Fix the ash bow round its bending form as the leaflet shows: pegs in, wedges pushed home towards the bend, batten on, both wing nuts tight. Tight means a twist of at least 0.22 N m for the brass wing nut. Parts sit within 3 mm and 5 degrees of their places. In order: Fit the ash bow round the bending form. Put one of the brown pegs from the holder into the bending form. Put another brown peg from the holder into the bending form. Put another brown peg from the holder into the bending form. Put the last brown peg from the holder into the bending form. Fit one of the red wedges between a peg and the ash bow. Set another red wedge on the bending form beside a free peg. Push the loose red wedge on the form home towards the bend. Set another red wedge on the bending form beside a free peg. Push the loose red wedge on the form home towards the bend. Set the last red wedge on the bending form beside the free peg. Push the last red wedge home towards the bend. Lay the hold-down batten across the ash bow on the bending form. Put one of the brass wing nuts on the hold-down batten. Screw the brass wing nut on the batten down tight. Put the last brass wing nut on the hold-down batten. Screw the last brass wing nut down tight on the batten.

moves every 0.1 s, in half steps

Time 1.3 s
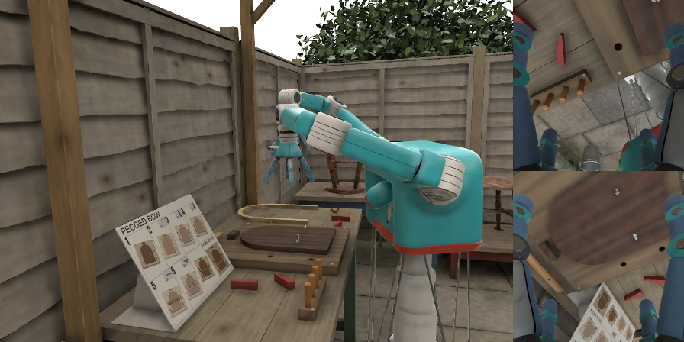C509 R534548657501600500500500400126t500427623i572500623m500572623r428500623e584506707 L527560585500600500500500600126t500573623i573500623m500427623r427500623e547518517

R502498499 L502498499
E490499
E465496
E433492
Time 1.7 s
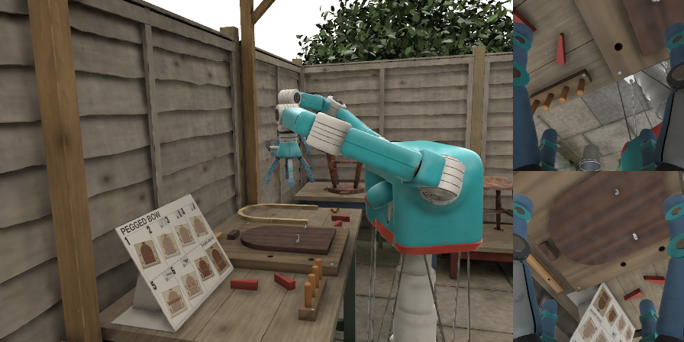C509 R534548657501600500500500400126t500427623i572500623m500572623r428500623e584506707 L527560585500600500500500600126t500573623i573500623m500427623r427500623e547519517

E406489
E396488
E406489
E436493
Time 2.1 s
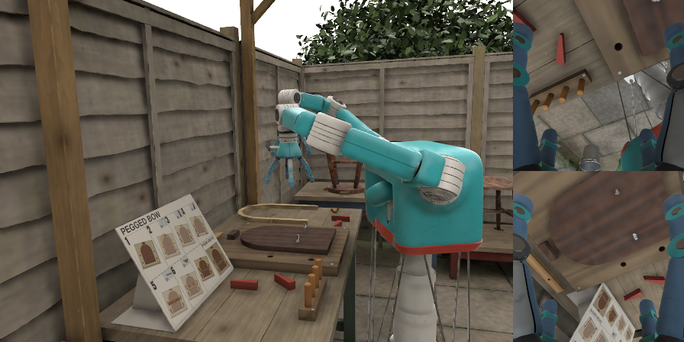C509 R534548657501600500500500400126t500427623i572500623m500572623r428500623e584506707 L527560585500600500500500600126t500573623i573500623m500427623r427500623e547519517

hold
hold
hold
hold
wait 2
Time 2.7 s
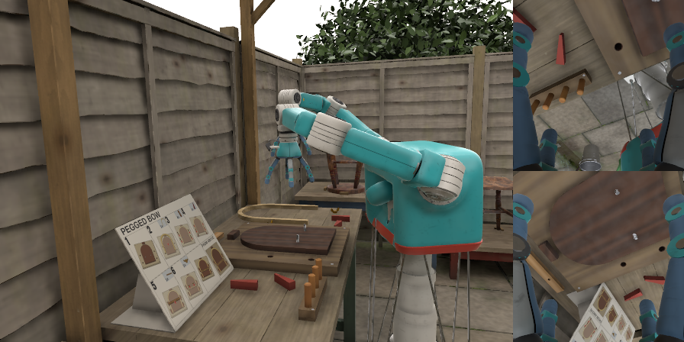C509 R534548657501600500500500400126t500427623i572500623m500572623r428500623e584506707 L527560585500600500500500600126t500573623i573500623m500427623r427500623e547519517

hold
B500500508
B500500523
B500500542
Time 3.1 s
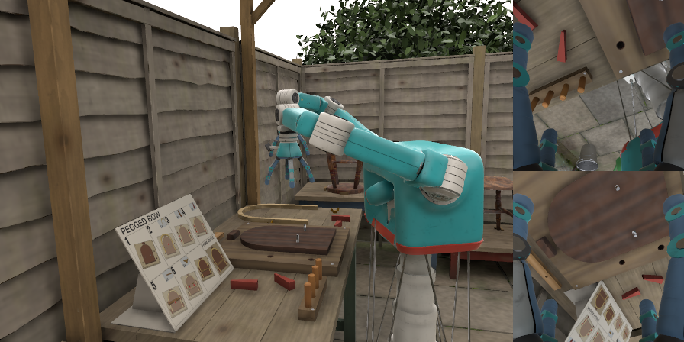C509 R531548653501600500504500400126t500427623i572500623m500572623r428500623e581506706 L527560582500600500496500600126t500573623i573500623m500427623r427500623e549519515

L502496497 B500501555
R498498496 B500503561
R497498497 B500504561
L500498500 B500506552
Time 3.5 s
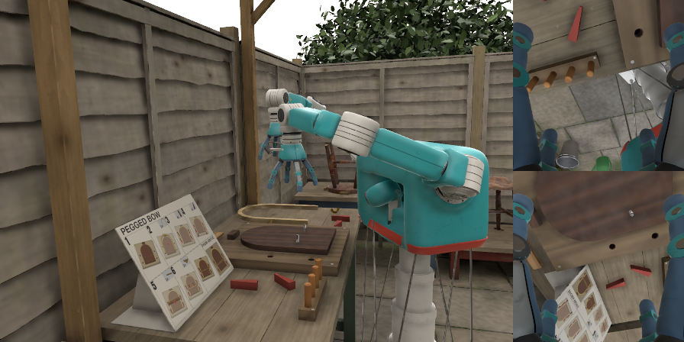C509 R520547636501600501521500402126t500427623i572500623m500572623r428500623e561506697 L529560565500600500479500598126t500573623i573500623m500427623r427500623e561518504

B500509537
R501498502 B500510518
hold
R507496505 L504496505
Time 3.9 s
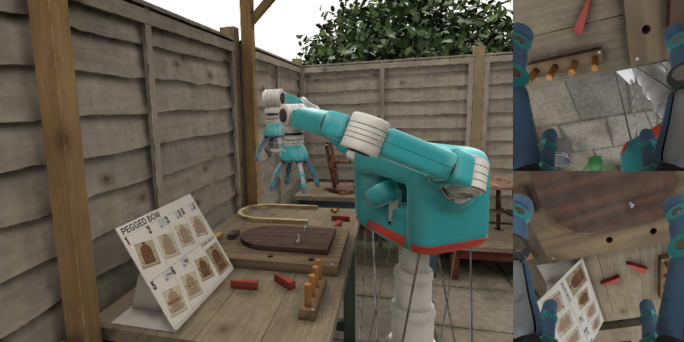C509 R518548632501600501526500403126t500427623i572500623m500572623r428500623e553506693 L529560561500600500474500597126t500573623i573500623m500427623r427500623e567519500

hold
L501498502
hold
hold
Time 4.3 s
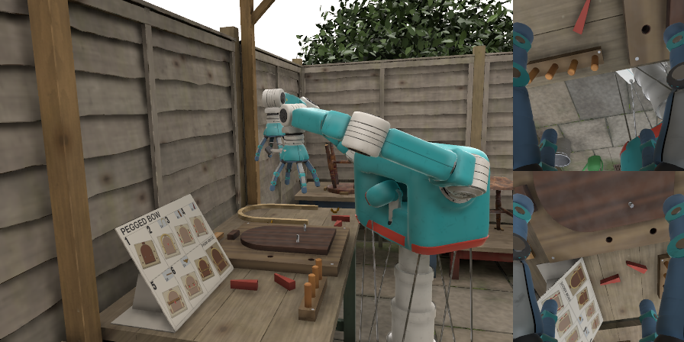C509 R517548632501600501526500403126t500427623i572500623m500572623r428500623e553506693 L530560561500600500474500597126t500573623i573500623m500427623r427500623e567518500

R499518528499486498500t500502500i498500500m500498500r502500500 L518508468 B500500500
R493540559498470497500t500511500i489500500m500489500r511500500 L532520434
R492554580498460494500t500512500i488500500m500488500r512500500 L543528410
R489560590498456494500t500510499i489500499m500489499r511500499 L547530402
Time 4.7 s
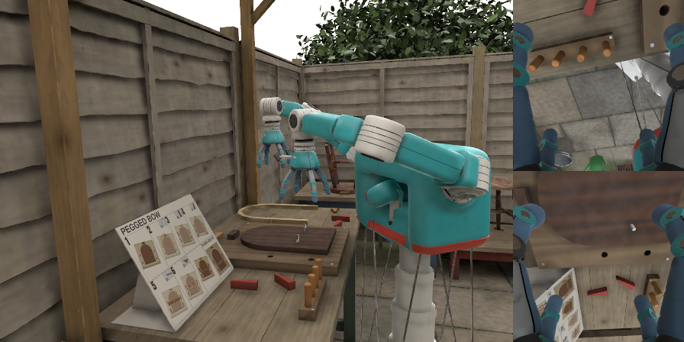C509 R516557645504600499547498412110t500438623i562500624m500562624r438500624e556512701 L537565547500600500474500597126t500573623i573500623m500427623r427500623e571520487

R487564594498454491500t500507499i490500499m500490499r510500499 L548532396
R487564594499454493500t500506500i489500500m500489500r511500500 L550532395
R487564594499452493500t500505500i488500500m500488500r512500500 L551532396
R487564594501452492500t500506500i488500500m500488500r512500500 L551532396
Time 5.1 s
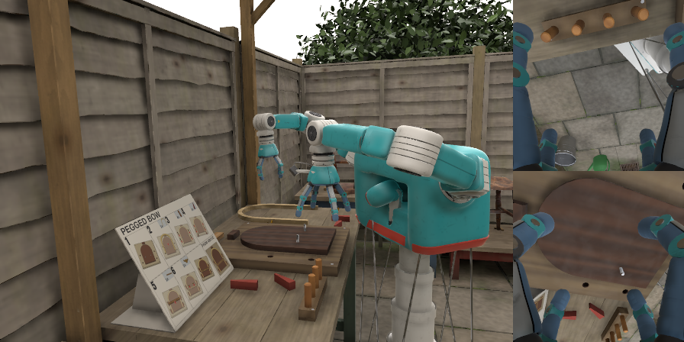C509 R513571665511599501574493433090t500445623i549500623m500549623r451500623e562521710 L546572524500600500474500597126t500573623i573500623m500427623r427500623e583526465

R487564594502452493500t500507500i488500500m500488500r512500500 L548532396
R489564593502452493500t500508500i488500500m500488500r512500500 L548534396e590516427
R490562594502452493500t500509500i488500500m500488500r512500500 L548532396e597510436
R489562593503454495500t500509500i495500500m500495500r505500500 L549532398
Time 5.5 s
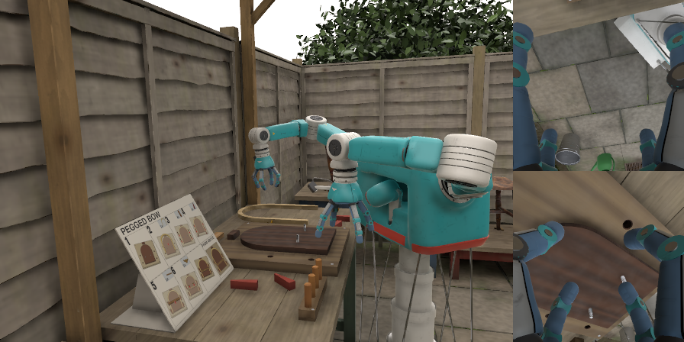C509 R511585685515599506592488462067t500455623i536500623m500536623r464500623e566525715 L556580502500600500474500597126t500573623i573500623m500427623r427500623e602529449

R489564593505454493500t500511500i495500500m500495500r505500500 L551534396
R486564592505452493500i499500500m500499500r501500500 L550532395
R487564594505452493500t500508498i485500496m500485496r515500496 L548532396
R489564593506452495500t500503500i499500500m500498500r501500500e496510501 L546532397
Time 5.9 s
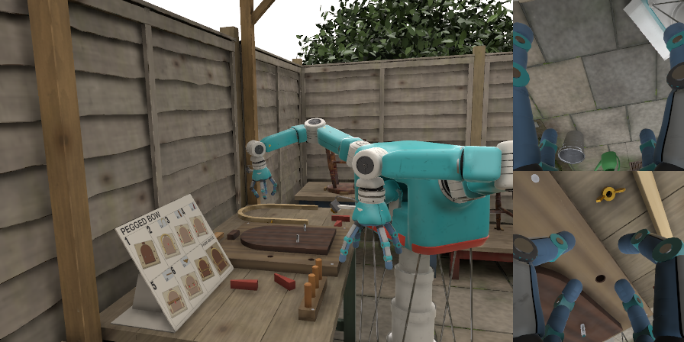C509 R508600705517597515599484495049t500466622i528500622m500528622r472500622e567529716 L567588479500600500474500597126t500573623i573500623m500427623r427500623e625532441

R489566593506452495500t500508498i489500497m500489497r511500497e494508499 L544530404
R488564591506452498500t500519494i478500490m500478490r522500490 L540524418
R489568590508452497500t500500501i505500501m500505501r495500501 L523512451
R488570585508454497500 L508502484
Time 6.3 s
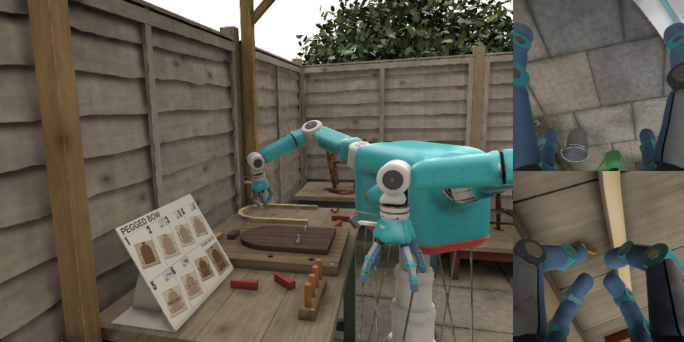C509 R506614725513596525594480528032t500475621i520500620m500520620r480500620e565532716 L573592465500600500474500597126t500573623i573500623m500427623r427500623e641531440

R490570574506462498500
R492564557504474499500t500496501i508500502r492500502
R498538532503486500500
hold
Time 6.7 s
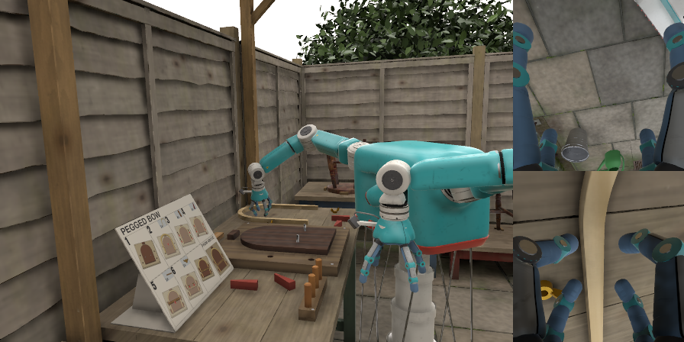C509 R504626736510595529588478543050t500468623i532500623m500532623r468500623e561537715 L573592465500600500474500597126t500573623i573500623m500427623r427500623e641531440

hold
hold
R500498500
hold
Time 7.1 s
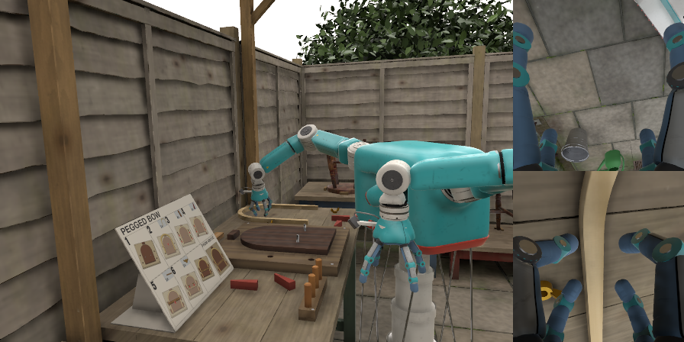C509 R504626735510595529588478542051t500468623i532500623m500532623r468500623e561537715 L573592465500600500474500597126t500573623i573500623m500427623r427500623e640531440

hold
L503496500
hold
hold
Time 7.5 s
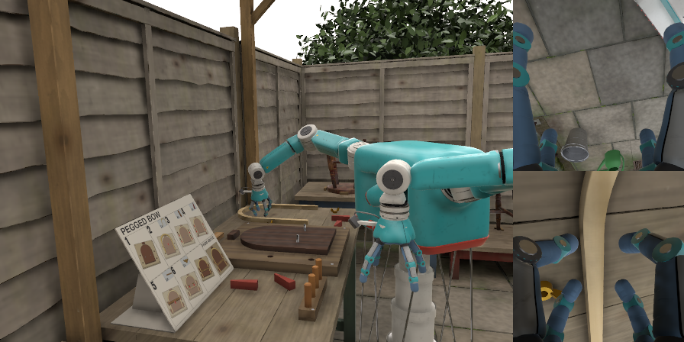C509 R504626735510595529588478542051t500468623i532500623m500532623r468500623e561537715 L573592465500600500474500597126t500573623i573500623m500427623r427500623e641531440

hold
R504512502500498500500
R508526507
R508530507
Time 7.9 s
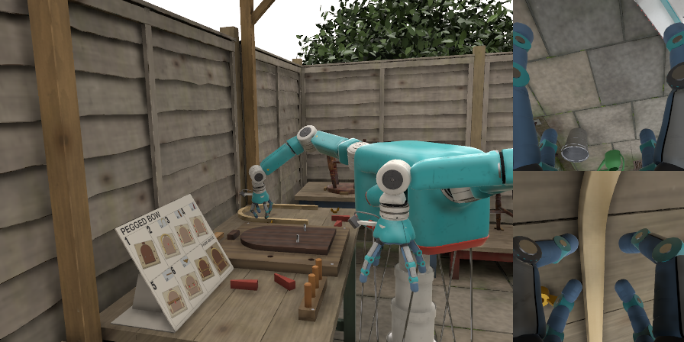C509 R505629736510595529587478543051t500468623i532500623m500532623r468500623e560538715 L573592465500600500474500597126t500573623i573500623m500427623r427500623e641531440

R502526503
R500522500
R500520500
R503514500
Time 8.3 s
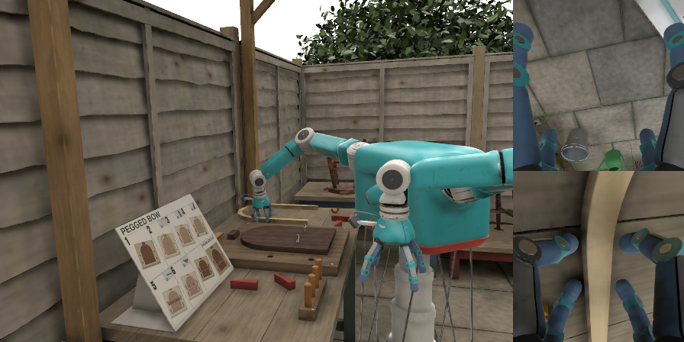C509 R505635736510595529587478543051t500468623i532500623m500532623r468500623e558540714 L573592465500600500474500597126t500573623i573500623m500427623r427500623e641531440

R500508500
hold
hold
hold
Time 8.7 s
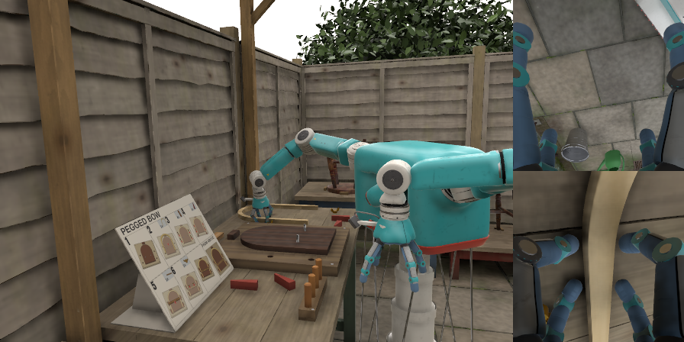C509 R505635736509595529588478543050t500469623i532500623m500532623r468500623e558541714 L573592465500600500474500597126t500573623i573500623m500427623r427500623e641531440

Rt500507500i492500500m500492500r508500500
Rt500511500i488500500m500489500r511500500
Rt500511500i488500500m500488500r511500500
R503500500500498500500t500511500i490500500m500491500r511500500
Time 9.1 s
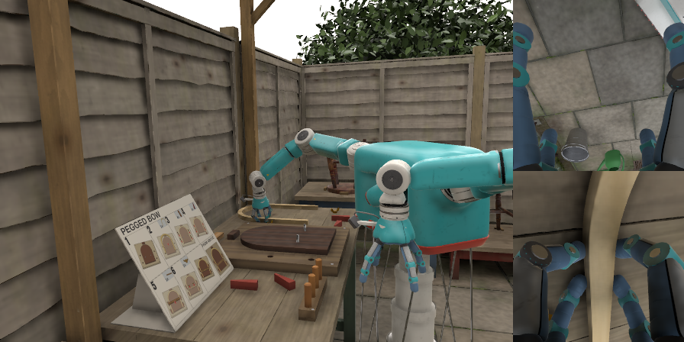C509 R505635736509595529587478543034t500477623i525500624m500525624r477500623e558541714 L573592465500600500474500597126t500573623i573500623m500427623r427500623e641531440

R503498500t500505498i490500496m500490496r508500497
R503496500500500500500t500517489i471500482m500472483r526500484
R504482502t500527480i458500466m500459467r539500468
R501462502t500529479i457500463m500458464r542500464
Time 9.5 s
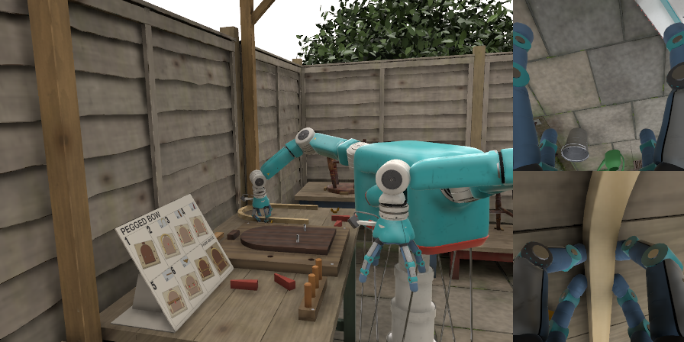C509 R505633736509595528587479544029t500480622i522500623m500522623r477500623e559540715 L573592466500600500474500597126t500573623i573500623m500427623r427500623e641531440

R500450500i459500465m500459465
R501452502m500459466
R501466502i460500467m500460467
R500484500
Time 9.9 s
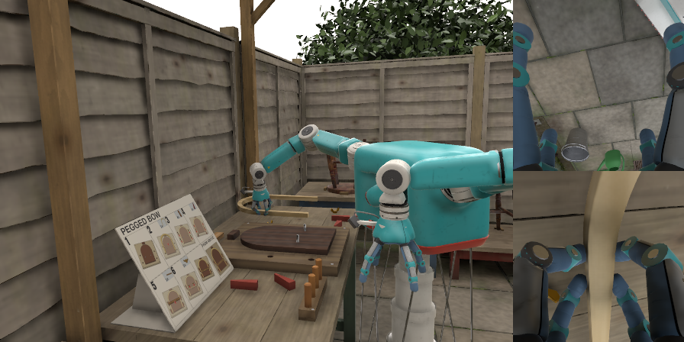C509 R505626737509596528587479544028t500480622i521500622m500522622r477500623e562537716 L573592466500600500474500597126t500573623i573500623m500427623r427500623e641531440

hold
R502496499504500499500
hold
hold
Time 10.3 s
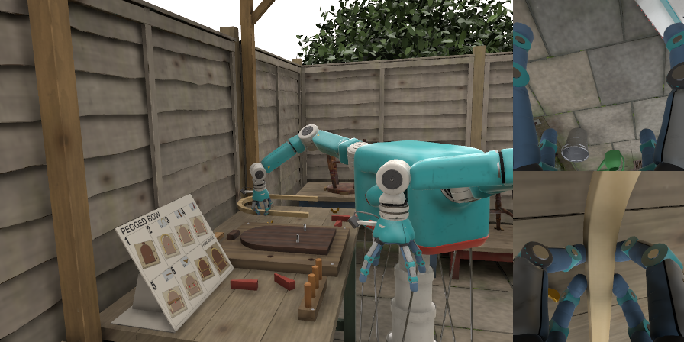C509 R505626736509595528587479544028t500480622i521500622m500522622r477500623e562537716 L573592466500600500474500597126t500573623i573500623m500427623r427500623e641531440

R500496500504500499500
hold
R500476497
R501438489
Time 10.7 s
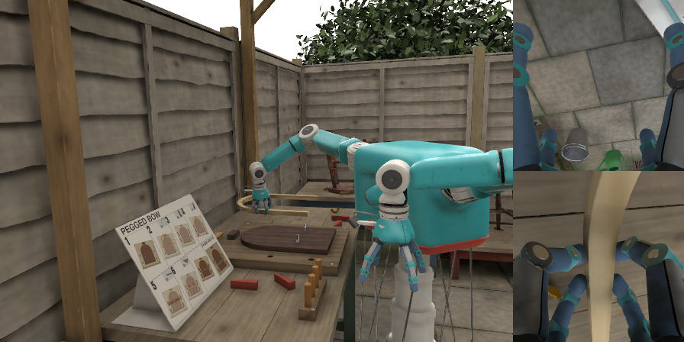C509 R505623736509595529587479544028t500480622i521500622m500522622r477500623e563536716 L573592466500600500474500597126t500573623i573500623m500427623r427500623e641531440

R503416472
R504416453503502498500
R504430433
R503448416502500499500t500528481m499460468r542500464
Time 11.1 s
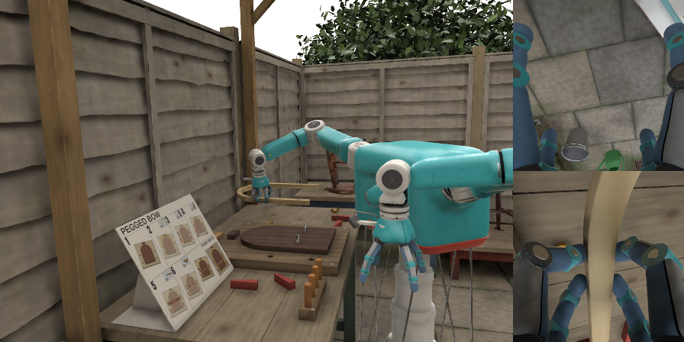C509 R506607725509595529588479543028t500480622i521500622m500522622r477500623e568532718 L573592466500600500474500597126t500573623i573500623m500427623r427500623e641531440

R504466405e494486492
R504480402e482488486
R503490401502500499500m499460468r542500463e475492484
R503496401i460500468m499460468e471494482
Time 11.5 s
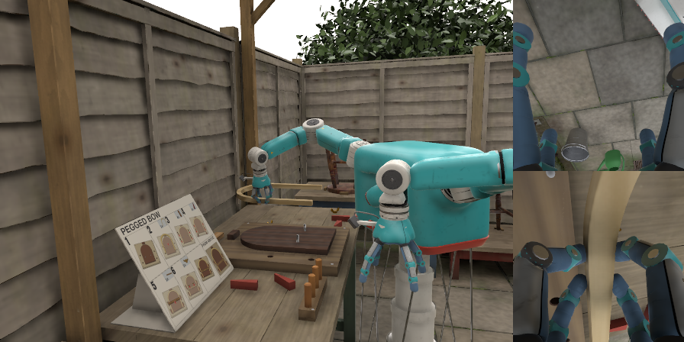C509 R506605704509596528588479543028t500480622i521500622m500522622r477500623e565529716 L573592465500600500474500597126t500573623i573500623m500427623r427500623e641531440

R503496401m499460468e464494477
R503496401m498460468e458494472
R503496401502500499500m498460468e455496469
R503496401m498460468e454494465
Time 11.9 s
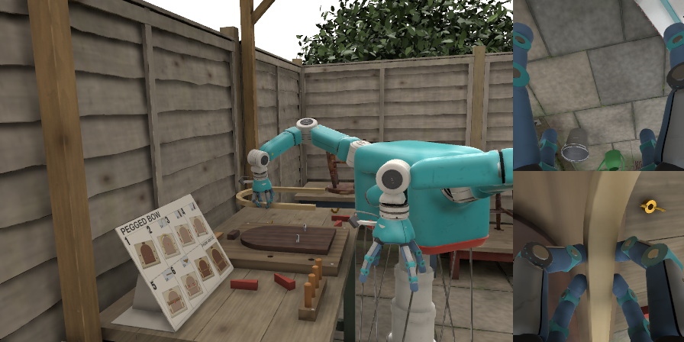C509 R506605682509596527588480544028t500480622i521500622m500522622r477500623e557528710 L573592465500600500474500597126t500573623i573500623m500427623r427500623e641531440

R503496401502500499500m498460468e452492459
R505494399502502499500m498460468e451492454
R505494399m498460468e450494450
R503496401502500499500m498460468e449498446
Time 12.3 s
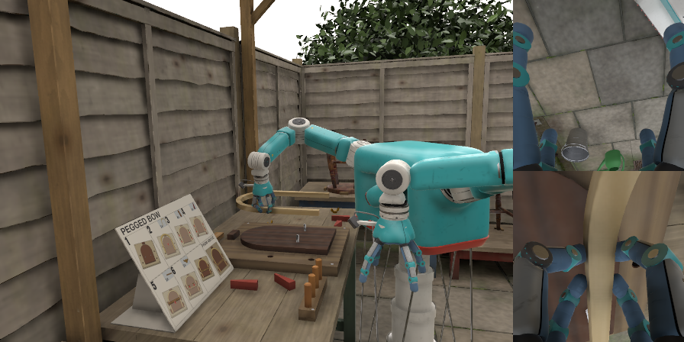C509 R507605661509596526588480543028t500480622i521500622m500522622r477500623e547527701 L573592465500600500474500597126t500573623i573500623m500427623r427500623e641531440

R503496401m498460468r542500462e451496442
R504496402502500499500m498460468e453498438
R504494402502500499500m498460468e456496431
R505494399m498460468
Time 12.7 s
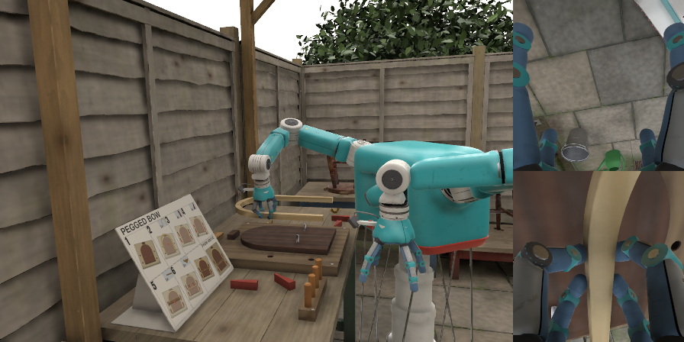C509 R507605640509596526588480544028t500480622i521500622m500522622r477500623e537527687 L573592465500600500474500597126t500573623i573500623m500427623r427500623e641531440

R505498399502500499500m498460468
R504502402m498460468
R504510405m498460468
R505520407500500500500m498460468
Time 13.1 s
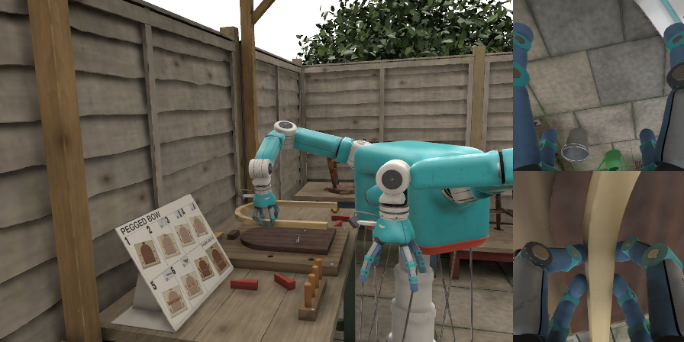C509 R508607619509596525588480543028t500480622i521500622m500522622r477500623e529529671 L573592465500600500474500597126t500573623i573500623m500427623r427500623e641531440

R504538418m497460468
R501556440m497460468
R502550468m497460468e488530459
R503524488m497460468e496510482
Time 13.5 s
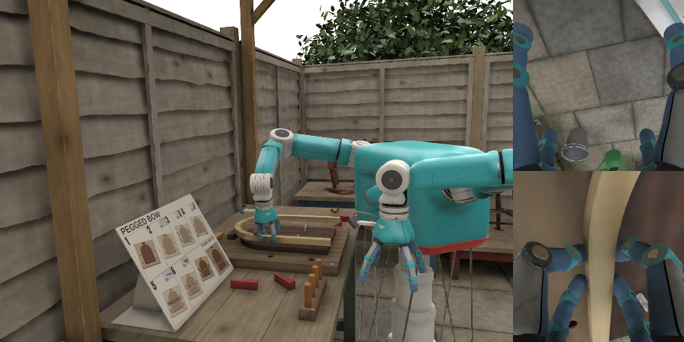C509 R508617607509597524588481544028t500480622i521500622m500522622r477500623e524536658 L573592465500600500474500597126t500573623i573500623m500427623r427500623e641531440

Rm497460468r542500461e499500493
Rm497460468
Rm497460468
Ri460500469m497460468
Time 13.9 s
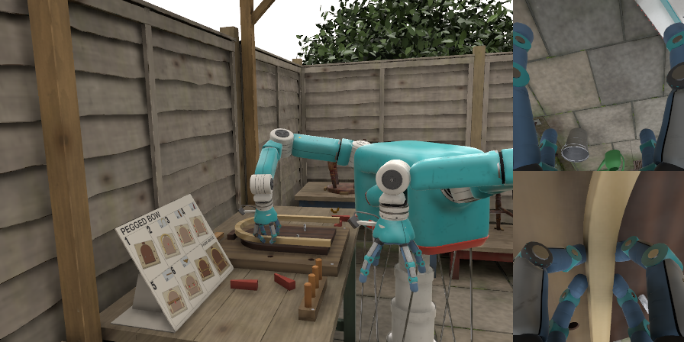C509 R508618607509597524588481544028t500480621i522500622m500522622r478500622e524536658 L573592465500600500474500597126t500573623i573500623m500427623r427500623e641531440

Rm497460468r541500463
R503492500m497460468
Rt499527482m497459467
Rm497459467
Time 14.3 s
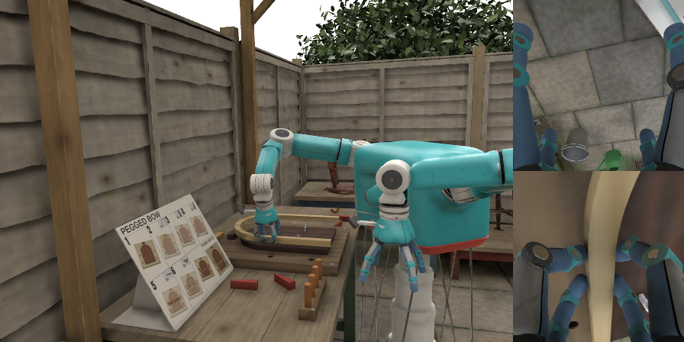C509 R508617607509597524588481544029t500480621i522500622m500522622r479500622e524536658 L573592465500600500474500597126t500573623i573500623m500427623r427500623e640531440

Rm497459467
Rm497459467
R501496502m497459467
R498508504502502499500t499527482m497459467
R495522507500504497500t499527482m497459467
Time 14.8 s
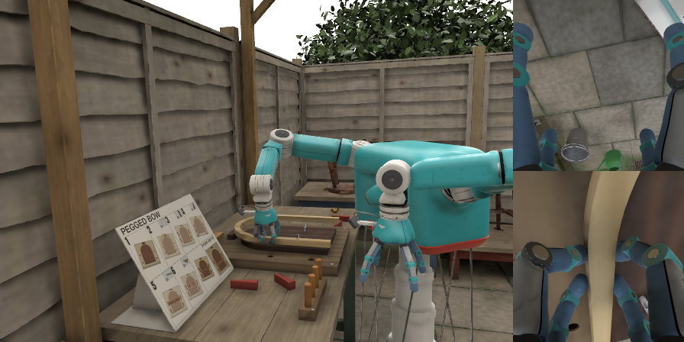C509 R508619608509597523588481543029t500480621i522500622m500522622r479500622e524537658 L573592465500600500474500597126t500573623i573500623m500427623r427500623e640531440

R497520505502504499500t499527482m497459467
R500510500t499527482m497459467
R502506499t499527482m497459467
R503508500502500499500t499527482m497459467
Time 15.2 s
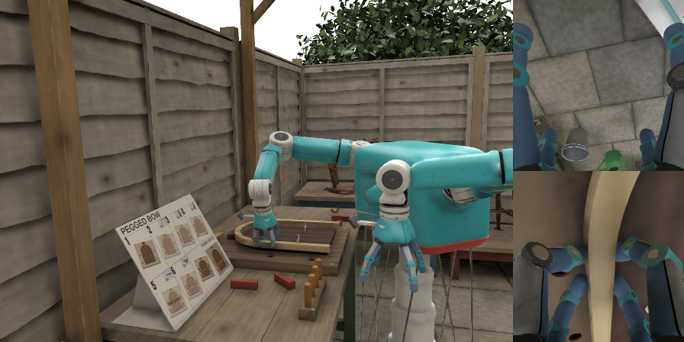C509 R507623608509597523589481542029t500480621i522500622m500522622r479500622e524539658 L573592465500600500474500597126t500573623i573500623m500427623r427500623e641531440

R502506503498500501500t499527482m497459467
R502502503496500501500t499527482m497459467
R502500503t499527482m497459467
R501502502t499527482i461500469m497459467
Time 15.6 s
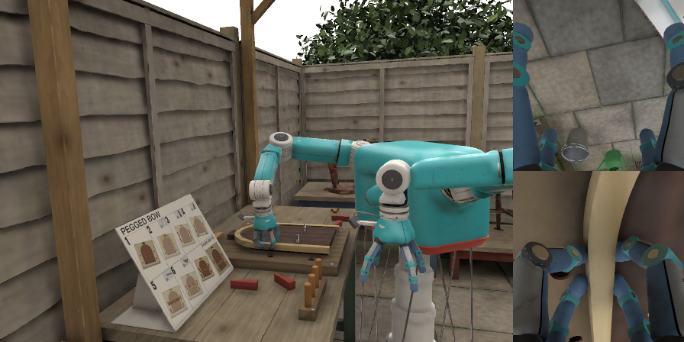C509 R507624608509598519589484543029t500480621i522500622m500522622r479500622e524540660 L573592465500600500474500597126t500573623i573500623m500427623r427500623e641531440

Rt499527482m497459466
Rt499527482m497459466
Rt499527482m497459466
Rt499527482m497459467
Rt499525484i463500473m497461470r539500467
Rt499519489i470500481m496467478r533500476
R503500500502502499500t499513494i477500489m496475486r526500484
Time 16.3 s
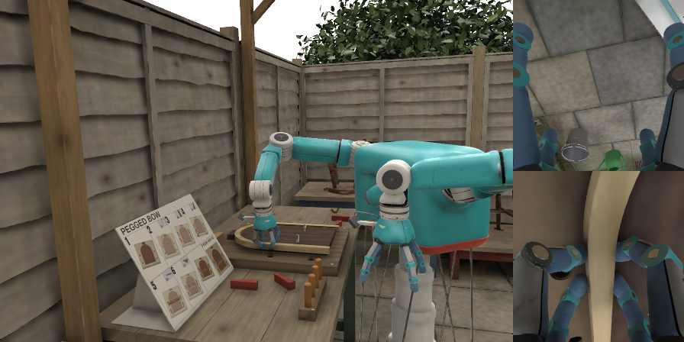C509 R507624608509598519589484543029t500480621i522500622m500523623r479500622e524540659 L573592465500600500474500597126t500573623i573500623m500427623r427500623e641531440

R501500502502500499500t499507497i487500495m496483492r518500490
Rt499504499i492500497m496487494r514500493
Rt500502499i495500498m496490495r511500495
Rt500501499i497500499m496492496r508500496
R501500502t500501500i498501500m497493498r506500498
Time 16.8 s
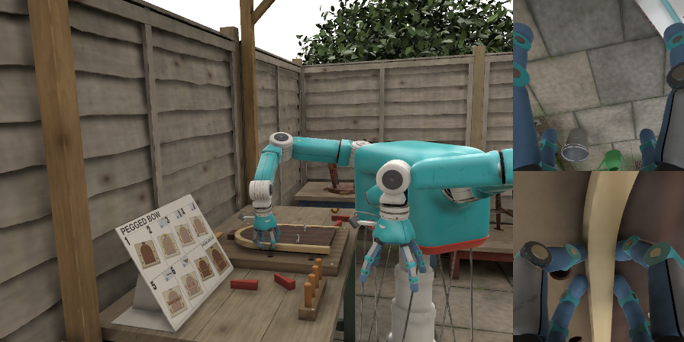C509 R507624608509598520589483543032t500478622i523500622m500524623r478500622e524540659 L573592465500600500474500597126t500573623i573500623m500427623r427500623e640531440

Rt500501500m498494498r504500498
Rt499500500i499500500m498495498r504500499
Rm498496498r503500499
R501502502498500501500m499497499r502500499
Ri499500500m500499500r501500500
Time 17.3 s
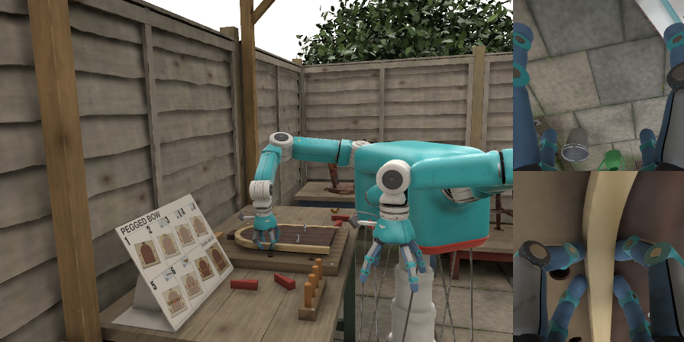C509 R507624608508598519589484543033t500477622i523500622m500524623r478500622e524540659 L573592465500600500474500597126t500573623i573500623m500427623r427500623e641531440

R501500502t500499500i501500500m500501500r499500500
Rt500498500i502500500m500502500r498500500
Rt500497500i504500500m500504500r496500500
Rt500496500i505500500m500505500r495500500
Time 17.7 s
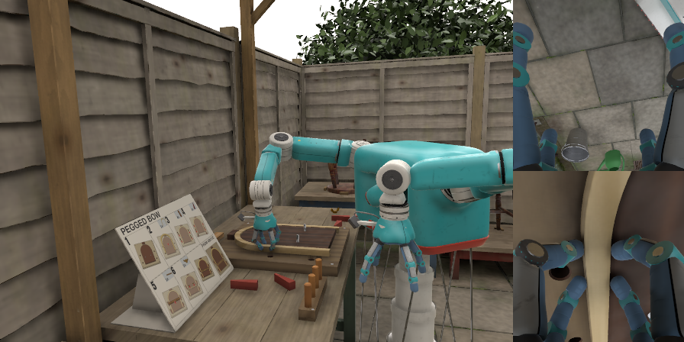C509 R507624608508598519589484543038t500474623i524500622m500526622r475500622e524540660 L573592465500600500474500597126t500573623i573500623m500427623r427500623e641531440

Rt500495500i507500501m500506500r494500500
Ri508500502m500506501r496500501
Ri508500502
R503496500i507500502m500501501r499500501
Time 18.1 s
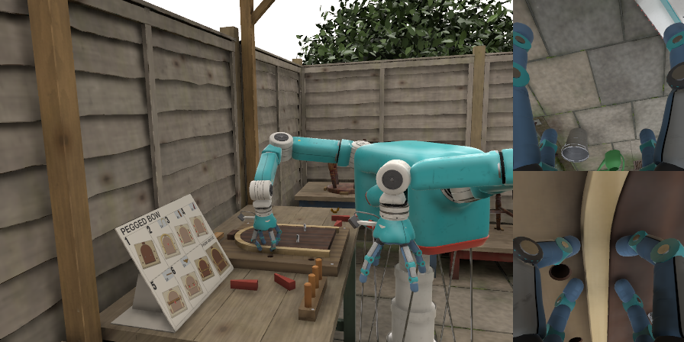C509 R507624608508598520589484543048t500470623i530500622m500532623r470500623e524540660 L573592465500600500474500597126t500573623i573500623m500427623r427500623e641531440

Ri507500501
R501492502i505500501m500499500r499500500
R500490500i503500501
Ri498500500
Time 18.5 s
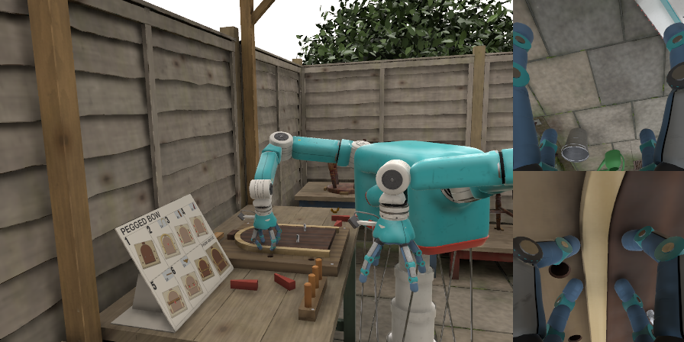C509 R507623608508598519589484543048t500470623i536500624m500531623r469500623e524539660 L573592465500600500474500597126t500573623i573500623m500427623r427500623e641531440

Ri496500500
hold
hold
R503472498t500498501i500500499m500501500r499500501
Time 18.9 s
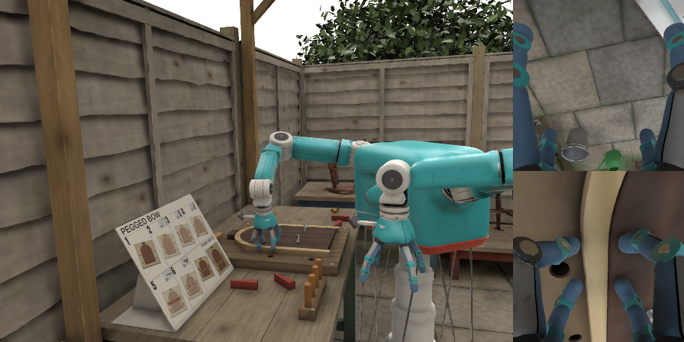C509 R507623608508598519589484543048t500470623i532500624m500531623r469500623e524539660 L573592465500600500474500597126t500573623i573500623m500427623r427500623e641531440

R509450488497500500500r499500501
R523448454496500501500r499500500
R539462421494500502500
R546472403492500503500e498486433
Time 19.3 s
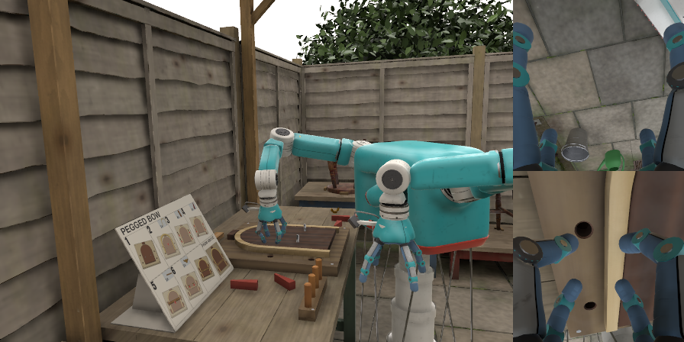C509 R513613596507598516589486543051t500468624i532500623m500532623r468500623e524535655 L573592465500600500474500597126t500573623i573500623m500427623r427500623e641531440

R547478402492500503500e501486430
R547482402492500503500
R547484402492500503500
R546486400491500505500
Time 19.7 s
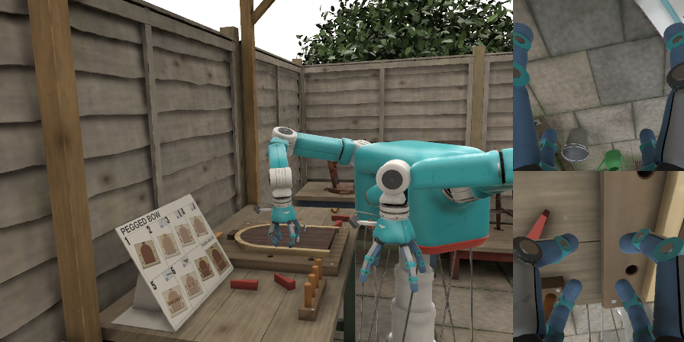C509 R522610575505599511589491544051t500468624i532500623m500532623r468500623e525533640 L573592465500600500474500597126t500573623i573500623m500427623r427500623e641531440

R547484402491500505500
R547484402491500502500
R547486402491500502500
R547488402491500505500
